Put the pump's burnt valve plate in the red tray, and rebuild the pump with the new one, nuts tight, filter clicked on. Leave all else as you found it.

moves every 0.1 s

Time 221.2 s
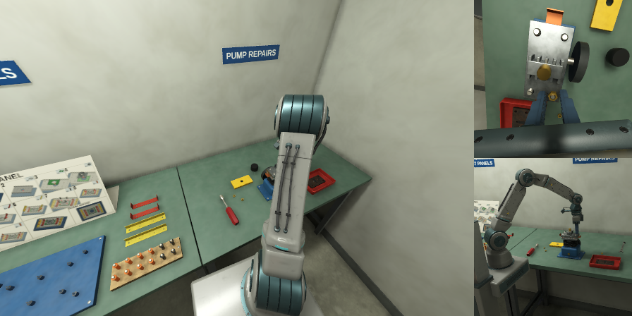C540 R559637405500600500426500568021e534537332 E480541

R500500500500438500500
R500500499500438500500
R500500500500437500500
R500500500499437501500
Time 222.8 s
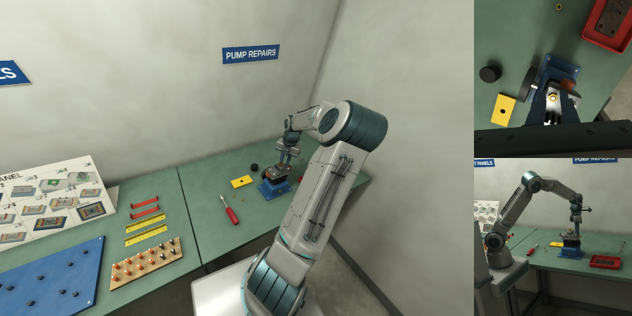C540 R559637405500600500582500442021e558540326 E480541

hold
R500500500
R501500500500501500479
R500500500
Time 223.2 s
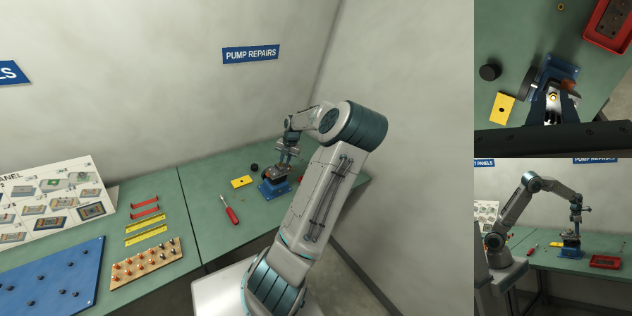C540 R559637405500600500582500443012e558540326 E480541

hold
hold
R500500500500504500500
R500500500500524500500
R500500500500547499500
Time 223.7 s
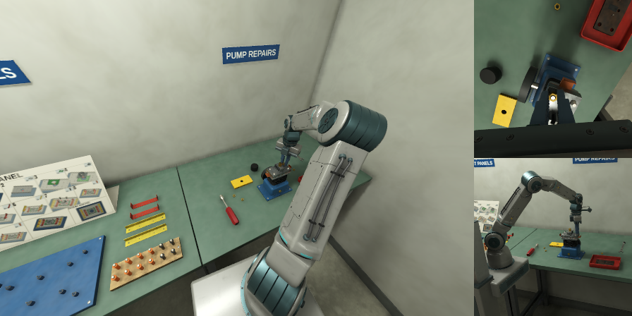C540 R559637405500600500575500433012e557539326 E480541

R500500500500560499500
R500500500500562500500
R499500500500563500500
R499500501500563499500
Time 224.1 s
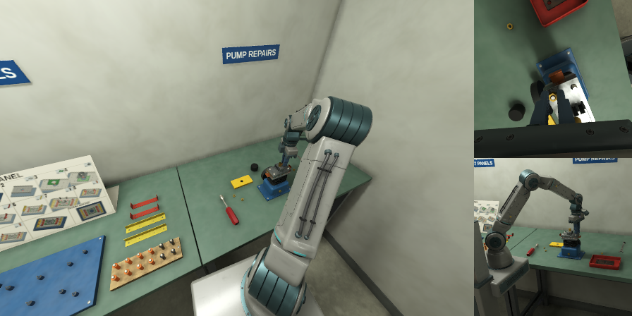C540 R559637405500600500499500400012e550537327 E480541

R500500501500563499500
R500500501500563500500
R500500501500563500500
R500500501500563500500
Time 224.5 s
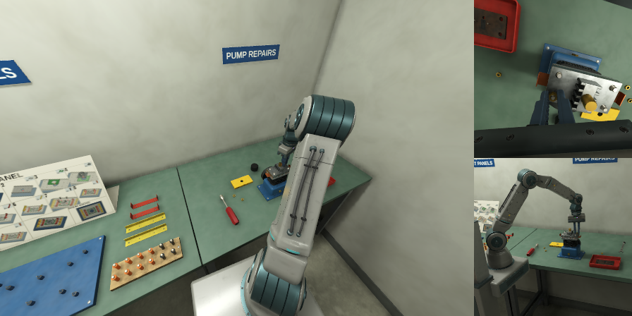C540 R559637405500600500422500437012e544537329 E480541

R500500501500563499500e488499504
R500500501500560499500
R500500502500549499500
R500500502501537499500
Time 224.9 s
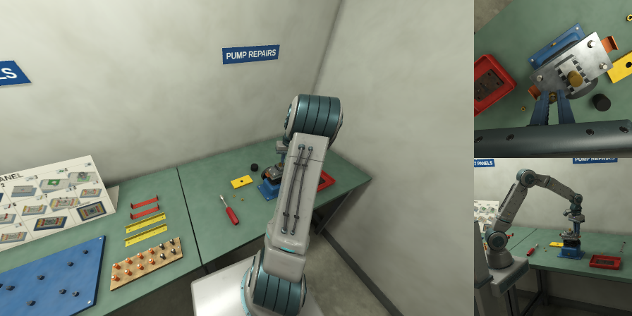C540 R559637405500600499401500512012e539536331 E480541

R501500502501529499500
R501500502501527500500
R501500502501527500500
R501500502501527499500
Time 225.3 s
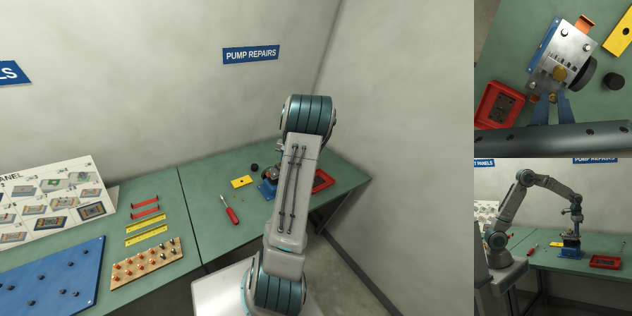C540 R559637405500600500413500550012e536536332 E480541

R501500501500527499500
R501500501500527499500
R501500501500528499500
R501500501501527499500
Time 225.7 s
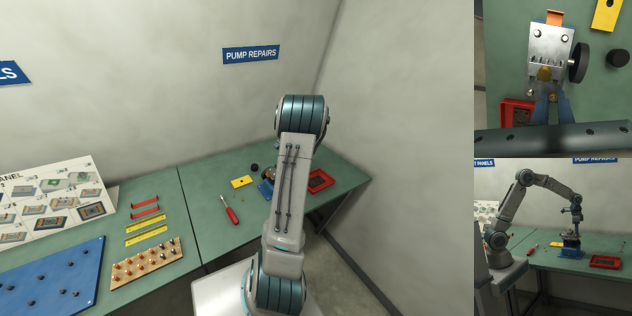C540 R559637405500600500438500579012e533537333 E480541

R501500501501521500500
R500500500500492500500
hold
hold
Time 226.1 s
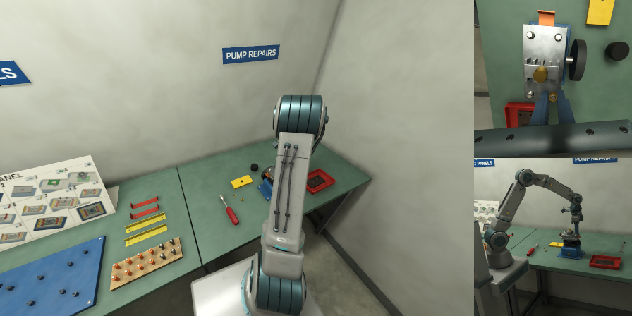C540 R559637405500600500441500581012e533537332 E480541

hold
hold
R500500500500499500510
R500498500500499500509
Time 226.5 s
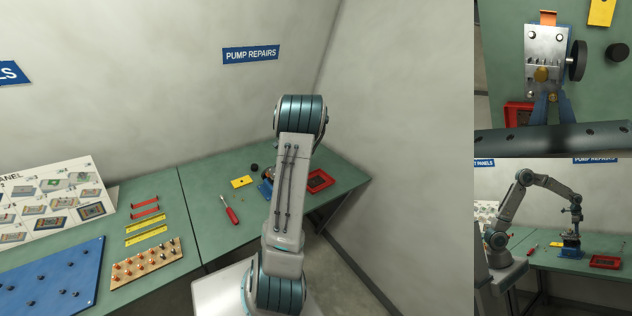C540 R559637405500600500440500580022e533537332 E480541

R501490501500498500500
R503481502500497500500
R511480510500492500500
R520486519500486500500
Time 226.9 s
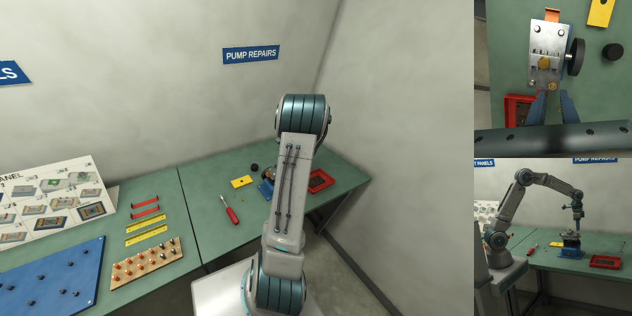C540 R561630408500600500434500575021e534536332 E480541

R530497530499478500500
R537505536499471501500
R539515537500466501500
R538523536501463500500
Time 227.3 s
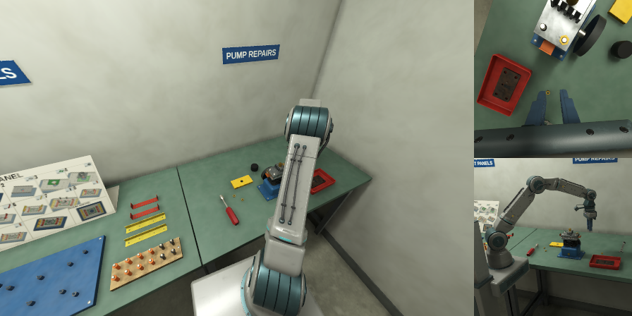C540 R575633421499600499409500542021e544547342 E480541

R532533531501461500500
R527541527500461500500
R521549521500462500500
R515552515501463500500
